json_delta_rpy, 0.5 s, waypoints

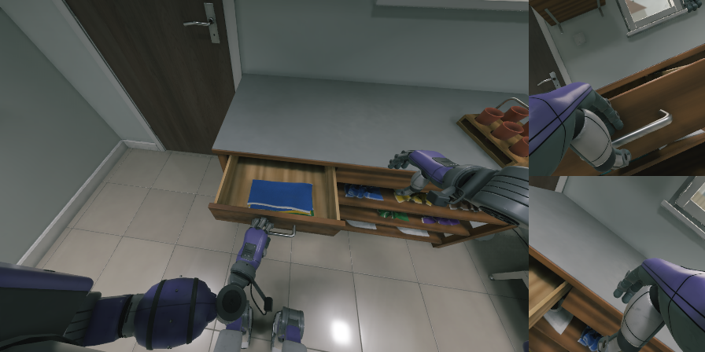R 464 -307 903, 21 2 -98, 98 8 21, 60, tips 15 9 124, 21 85 125, 4 85 125, -13 85 122. L 323 19 721, 57 -26 -78, -80 0 -59, 30, tips 15 -24 124, 21 -69 125, 4 -69 125, -13 -70 122. Base. Head 8 56. Camera 158 10 1298, 55 8 -83, 14 -99 0

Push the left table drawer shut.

{"right": {"position": {"x": 0.1, "y": 0.0, "z": 0.0}, "thumb": {"thumb_x": -0.4, "thumb_y": -0.4, "thumb_z": 0.0}, "index": {"index_x": 0.0, "index_y": 0.2, "index_z": 0.0}, "middle": {"middle_x": 0.0, "middle_y": 0.2, "middle_z": 0.0}, "ring": {"ring_x": 0.0, "ring_y": 0.2, "ring_z": 0.0}}, "left": {"position": {"x": 5.0, "y": -1.1, "z": -3.8}, "rotation": {"roll": 0.1, "pitch": 0.4, "yaw": 0.0}, "grip": 0.21, "thumb": {"thumb_x": 0.0, "thumb_y": -5.0, "thumb_z": 0.0}, "index": {"index_x": 0.0, "index_y": 4.0, "index_z": 0.0}, "middle": {"middle_x": 0.1, "middle_y": 5.6, "middle_z": -0.5}, "ring": {"ring_x": 0.0, "ring_y": 6.0, "ring_z": 0.0}}, "base": {"forward": 0.1, "left": -0.2, "turn_left": 0.0}, "head": {"pan": -0.1, "tilt": -0.1}}
